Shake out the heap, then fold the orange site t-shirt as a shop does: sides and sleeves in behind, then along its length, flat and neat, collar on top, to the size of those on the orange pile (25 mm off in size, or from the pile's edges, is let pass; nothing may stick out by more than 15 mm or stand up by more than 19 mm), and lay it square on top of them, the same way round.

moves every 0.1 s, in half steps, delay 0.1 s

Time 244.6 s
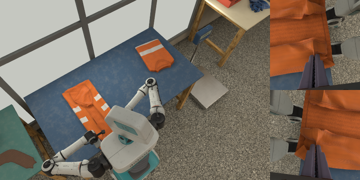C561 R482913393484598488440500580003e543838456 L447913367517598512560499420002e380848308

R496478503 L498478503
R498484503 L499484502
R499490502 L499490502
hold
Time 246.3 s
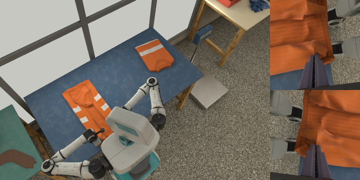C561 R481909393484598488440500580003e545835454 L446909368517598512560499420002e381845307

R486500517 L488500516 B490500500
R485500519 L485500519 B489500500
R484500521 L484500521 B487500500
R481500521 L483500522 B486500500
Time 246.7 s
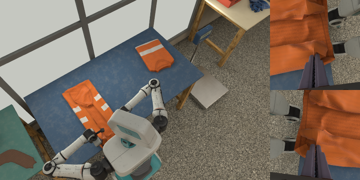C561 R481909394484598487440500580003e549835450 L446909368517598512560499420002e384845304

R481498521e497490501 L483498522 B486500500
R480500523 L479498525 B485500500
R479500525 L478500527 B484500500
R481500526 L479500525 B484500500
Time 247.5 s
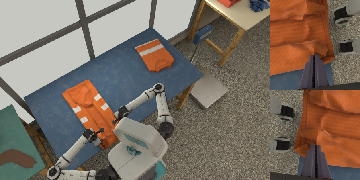C561 R481909394484598487440500580003e556833440 L446909368517598512560499420002e393845297

R481500526 L479500525 B484500500
R480500523 L480500523 B485500500
R481500521 L480500523e500492512 B486500500
R483500522 L483500522 B487500500
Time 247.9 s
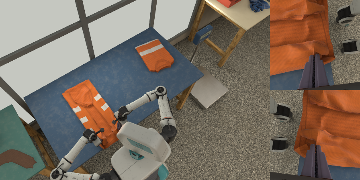C561 R481909394484598488440500580003e559833434 L446909368517598512560499420002e398844294

R484500521 L486500522 B488500500
R486500517 L486500517 B489500500
R487500515 L487500515 B490500500
R489500515 L489500515 B491500500
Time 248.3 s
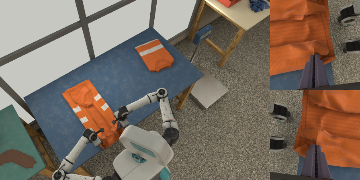C561 R480909394484598488440500580003e561833430 L446909368517598512560499420002e401843293

R491500511 L490500513 B492500500
R492500509 L492500509 B494500500
R493500508 L494500506 B496500500
L495500504 B497500500
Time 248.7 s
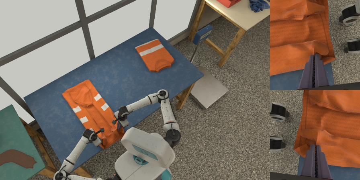C561 R480909394484598488440500580003e562833428 L446909368517598512560499420002e403843292

hold
R500500500
hold
hold
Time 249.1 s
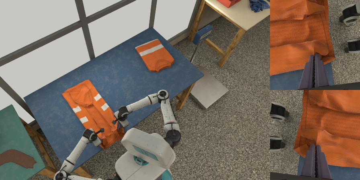C561 R480909394484598488440500580003e562833428 L446909368517598512560500420002e403843291

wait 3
L500498500
R500498500e500504500 Le500504500
Re502508501 Le499510502
Re502512501 Le497514501
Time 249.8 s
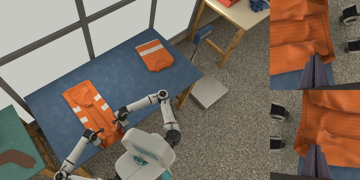C561 R481909394484598488440500580003e562834428 L446909368517598512560500420002e403844292

Re502514501 Le496516503
Re502516501 Le498518503
Re502518501 Le498520503
Re500520500 Le498522503
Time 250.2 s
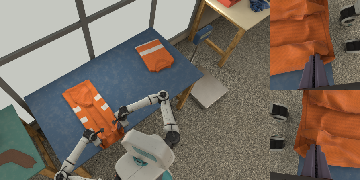C561 R481909394484598488440500580003e562838428 L446909368517598512560500420002e403848292

Re500522500 Le498524503
Re500520500 Le498522503
Re500518500 Le498520503
Re500516500 Le500518504
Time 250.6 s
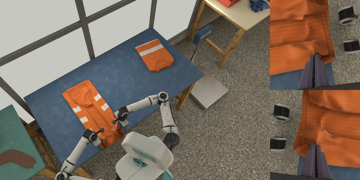C561 R481909394484598488440500580003e562843428 L446909368517598512560500420002e402853293

R500500500e500514500 Le500516504
Re500512500 L500502500e499512502
R500502500 Le498508499
hold
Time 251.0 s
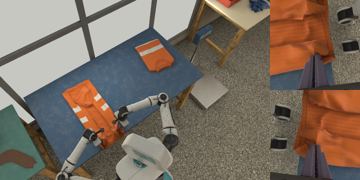C561 R481909394484598488440500580003e562845428 L446909368517598512560500420002e402856293

hold
hold
hold
hold
hold
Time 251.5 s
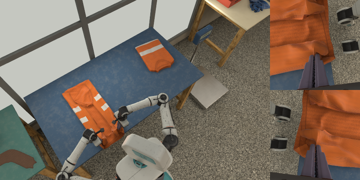C561 R481909394484598488440500580003e562845428 L446909368517598512560500420002e402856293

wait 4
R502500497 L502500497
R504500493 L506500494
R507500492 L508500491
R507500492 L508500491
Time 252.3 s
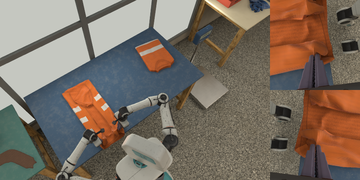C561 R481909393484598488440500580003e563845428 L447909367517598512560500420002e402856293

R507500492 L509502489
R508502491 L509502489
R509502489 L509502489
R508502491 L509502489
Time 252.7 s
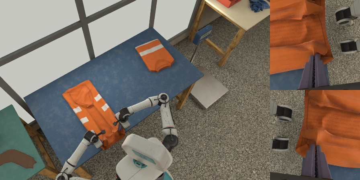C561 R483909391484598488440500580003e563846428 L449910364517598512560500420002e402856291

R505502491 L508502491
R505502491 L507502492
R506504494 L504504493
R505506496 L504504493
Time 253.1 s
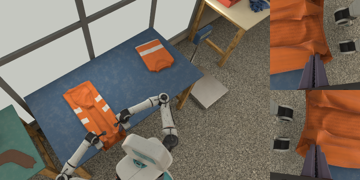C561 R484910389484598488440500580003e564846428 L450910363517598512560500420002e401857290

R505508496 L503508495
R504512497 L503512495
R504516497 L502516497
R504518497 L502518497
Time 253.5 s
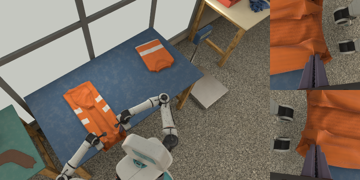C561 R485912388484598488440500580003e564847428 L451913361517598512560499420002e401858289

R503520499 L499518497
R503520499 L499520497
R501520498 L501520498
R501520498 L501520498
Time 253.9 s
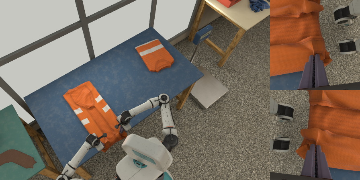C561 R485917388484598488440500580003e565849428 L451917361517598512560499420002e402860288

R500518500 L501516498
R502514501 L500514500502500501500
R502508501 L500508500
R500504500
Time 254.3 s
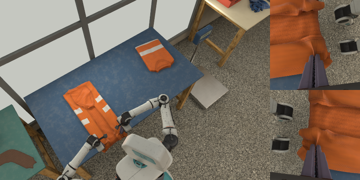C561 R486920388484598488440500580003e565851428 L451920361516598513560500420002e402861288

hold
hold
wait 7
R500500500499500502512 L500502500500500500513
hold
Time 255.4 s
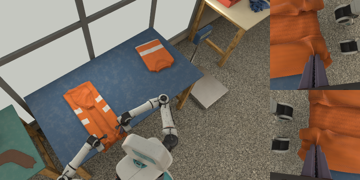C561 R486920388483598487440500580003e565851428 L451920361516598513560500420002e402861288

R500502500500500500527 L500502500500500500528
hold
hold
hold
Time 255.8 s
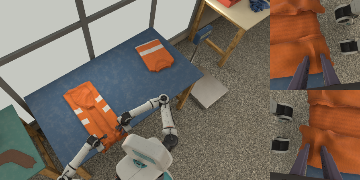C561 R486920388483598487440500580030e565851428 L451920361516598513560500420030e402861288

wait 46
R500500500500500500510 L500500500500500500510
hold
hold
hold
hold
hold
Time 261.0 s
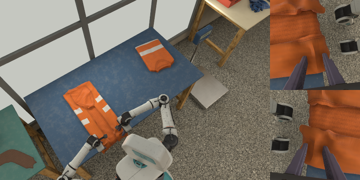C561 R486920388483598487440500580040e565851428 L451920361516598513560500420040e402861288

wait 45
R500498500 L500498500
L500496500
R500498500
hold
hold
R500492500 L500494500
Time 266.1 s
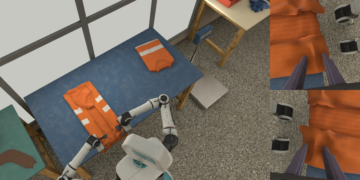C561 R486920388483598487440500580040e565851428 L451920361516598513560500420040e402861288

R502486501499500502500 L499486497501500498500
R503482499 L499482497
R503480499498500503500 L499482497501502498500
R502480501 L499480497502502497500
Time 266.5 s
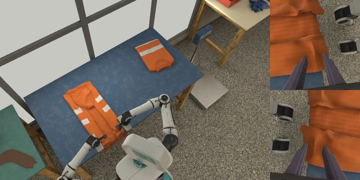C561 R486917388482598487440500580040e567850428 L451917360517598513560500420040e401860287

R503480499497500501500 L499480497502500497500
R504480500496500503500 L499480497
R504480500 L499480497502500497500
R504482500498502503500 L498482495
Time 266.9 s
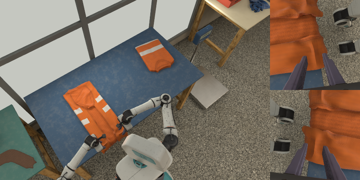C561 R487912388480597485440500580040e569848429 L450912360519597515560500420040e401858285

R504484500498500503500 L498486495502502497500
R506488501499494506500 L498488495505506496500
R506492501500488509504e523494499 L498492495508512498503
R506494501501482510500 L497494494512518500500
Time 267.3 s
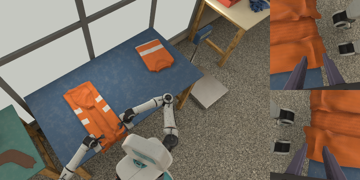C561 R488909388477596483438498578040e574848429 L450909359523596517557501418040e400858281

R508494502504478514507 L495494493514522499506
R511496501503474515500 L495494493516526500500
R511494501503474515500 L496496491516526500500
R511494501503474515500 L494496490516526500503
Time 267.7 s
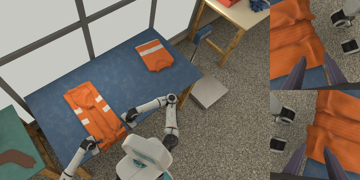C561 R490908389470593481426489566047e582849428 L449908357526594523542511410046e400858273

R512496502505472516505 L494494490516526500505
R514496503505472516500 L494494490517528498500
R514496503503474515500 L492496489517528498503
R512496502503474515500 L493498487516528500500
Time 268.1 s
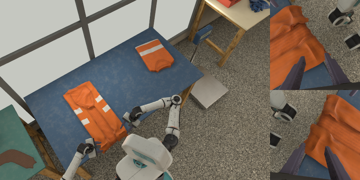C561 R493907389463590477416478549052e591851426 L448907355533590529523523405054e401859264

R514496503505472516505 L493496487516528500503
R515496502505472516500 L492496489516528500500
R514498503505472516503 L494496490517528498500
R512498502503472515500 L495498488517528498500
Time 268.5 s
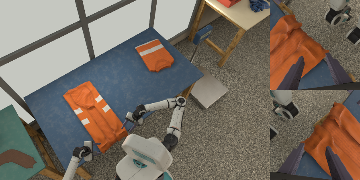C561 R496906390457586471411465530060e599853424 L446906352540586533502535406057e403859257

R511498501503472515504 L494498490516526500506
R509498500506476517500 L496498491518524501500
R510500503508478518504 L497500494520522502505
R508502502508480518500 L495502493519520504500
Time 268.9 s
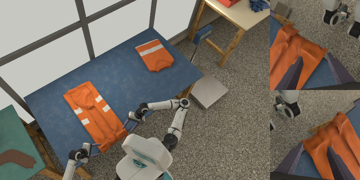C561 R498905390453581466412453510068e606855421 L445905350546581536485547413068e405859251

R507504504506482517504 L495504493519518504504
R507504504506482517500 L495504493519518504500
R508504502509482517504 L497504494519518504504
R506506501509482517500 L496506495517518503500
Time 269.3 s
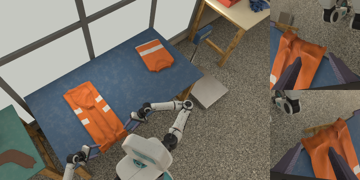C561 R500906391447576463419441495076e611856418 L444906348550577540472558424076e407858245

R506506501507482516504 L497508494517518503503
R505508503507484516500 L498508495517516503500
R505508503507484516503 L497508494517516503503
R506508501507484513500 L496508495514516503500
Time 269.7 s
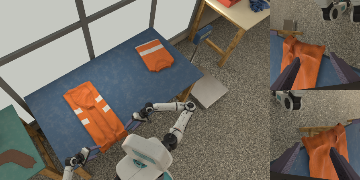C561 R501908391443572460428433481083e615856415 L444908347554572544461567437082e408857242

R503508502507486513503 L497508496514514503503
R504510500507486513500 L497508496514514503500
R504508500505486512500 L498508495512512502503
R504508500505488512500 L499508497512512502500
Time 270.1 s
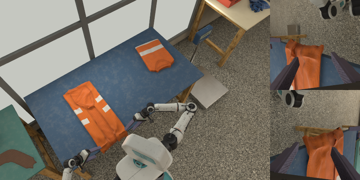C561 R502909391440568457438427470086e617857414 L443909346557568545453572449088e409857241

R503508502506490510504 L499508497511512501500
R504508500504490509500 L499508497511510501500
R502506501502492508500 L499506497509508500500
R502504501503496504500
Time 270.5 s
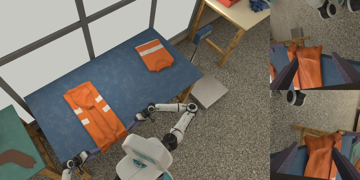C561 R503911391439565454447424463090e618858413 L443911346560565546449576460088e409858240

R500500500502498501500 L500500500502502501500
hold
R500500500 L500500500500500500500
R500502500 L501502498500500500503
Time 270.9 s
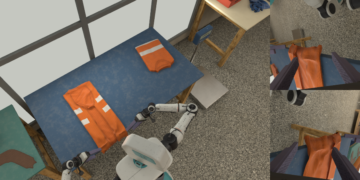C561 R503911391439564454448423461090e618858413 L443911345561565546448576462088e409858240

R501506498498502503500 L502506497502498497500
R500512496496506507503 L503512495504494493504
R500516491495506509500 L504516493507492492500
R500516491495506509500 L506516494507494492500
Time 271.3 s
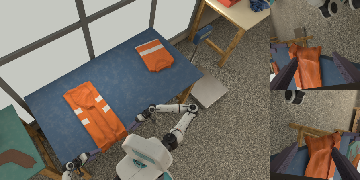C561 R503914390435561455451420465090e620858411 L443914344562561550452580462092e411857238

R500510496 L504510497505496496500
R500504500499502502500
Le505508496
hold
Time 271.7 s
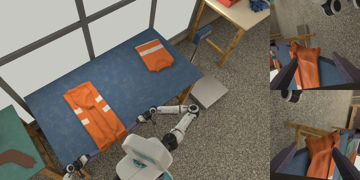C561 R503915390432558455452419467093e621858410 L444915344562558553455581463092e411857236

Le504514497
hold
Le505516496
Le506524497
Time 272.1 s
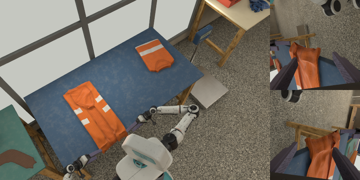C561 R503915390432558455452419467093e621858410 L444915344562558553454581463092e412860236

Le506524497
Le507524495
Le510534499
Le513540498
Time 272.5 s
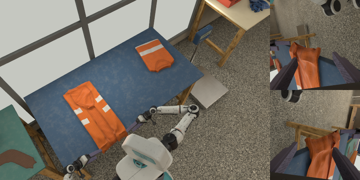C561 R503915390432558455452419467093e621858411 L444915344562558552455581463092e414866235

Le514544499
Le518552501
Le522560506
Le525564509
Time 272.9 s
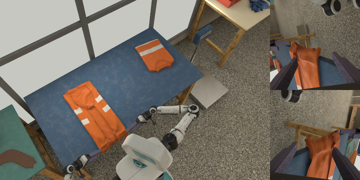C561 R503915390432558455452419467093e621858411 L444915344562558553455581463092e418877235

Le529568514
Le530570519
Le533568523
Le534566528
